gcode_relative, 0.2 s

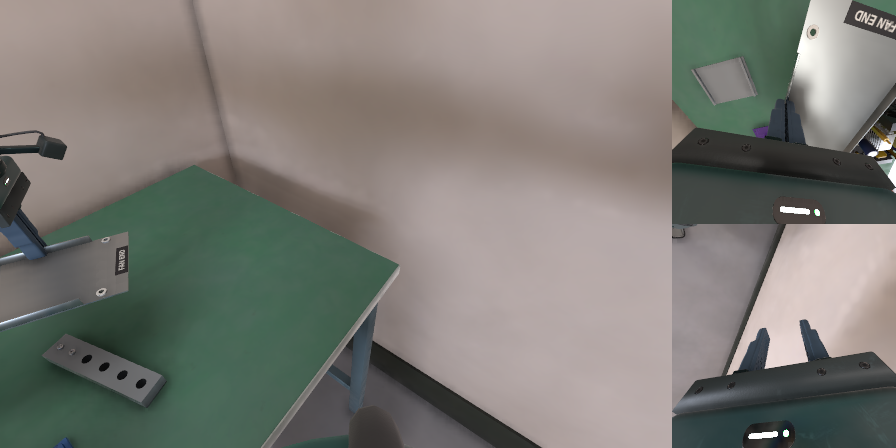R 306 -412 1070, 41 -1 -91, 89 22 40, 43. L 391 480 973, -2 -1 -100, -84 -54 2, 2. Base. Head 6 41. Camera 114 9 1298, 75 8 -65, 10 -99 0

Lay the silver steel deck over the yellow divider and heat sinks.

T2 G91 G1 X0.0 Y0.0 Z0.0 A0.0 B0.0 C0.0 S0.0
M100 (base) -5.9 -4.6 0.9
